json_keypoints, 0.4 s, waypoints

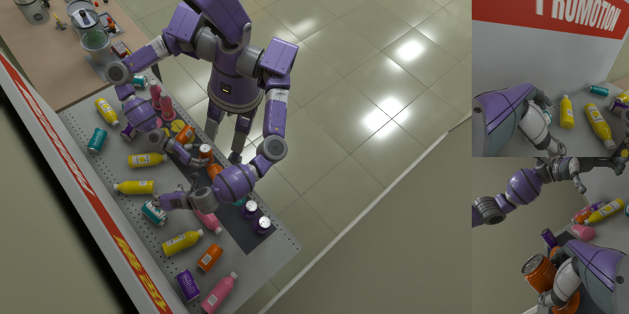R 313 31 67, -59 73 -35, 76 64 4, 51, tips 15 11 125, 21 78 126, 4 77 125, -13 75 121. L 557 7 174, -40 -46 -79, -76 65 1, 77, tips 15 0 125, 21 -93 126, 4 -93 125, -12 -93 122. Base. Camera 785 315 1214, -41 -12 -90, -42 91 7
{"right": {"points": [383.8, -56.2, 108.6, 285.6, 8.2, 65.3, 340.1, 54.0, 68.3], "thumb": [14.6, 11.3, 124.5], "index": [21.2, 77.6, 125.5], "middle": [4.1, 77.5, 125.4], "ring": [-12.9, 74.8, 121.4]}, "left": {"points": [605.4, 62.8, 268.5, 520.1, 38.7, 174.1, 594.3, -24.4, 173.4], "thumb": [15.3, -0.3, 124.6], "index": [21.0, -92.6, 125.7], "middle": [3.6, -92.8, 124.8], "ring": [-12.2, -93.4, 121.8]}, "base": [0.0, 0.0, 0.000]}

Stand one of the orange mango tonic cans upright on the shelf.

{"right": {"points": [384.3, -56.3, 97.8, 291.9, 12.8, 54.7, 335.0, 49.0, 57.1], "thumb": [17.0, 42.3, 118.5], "index": [20.1, 62.8, 122.6], "middle": [4.6, 64.7, 121.6], "ring": [-12.4, 71.9, 120.7]}, "left": {"points": [605.3, 62.7, 268.3, 519.9, 38.7, 173.9, 594.3, -24.7, 173.2], "thumb": [14.7, -0.5, 123.7], "index": [21.0, -92.2, 124.8], "middle": [3.6, -93.0, 124.8], "ring": [-12.2, -93.6, 121.8]}, "base": [0.1, 0.2, 0.000]}
